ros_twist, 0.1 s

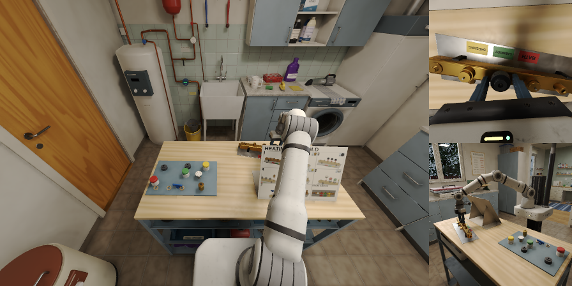R 714 -262 84, 0 0 -100, -2 100 0, 49. Base. Head 0 42. Camera 7 150 753, 74 0 -67, 0 -100 0

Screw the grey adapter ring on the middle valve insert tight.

twist: {linear: {x: 0.000, y: 0.000, z: 0.000}, angular: {x: 0.00, y: 0.00, z: 0.00}}
gripper: {position: 0.049}
cmd_vel: {linear: {x: 0.000, y: 0.000}, angular: {z: 0.00}}
head: {pan: 0.00, tilt: 0.00}
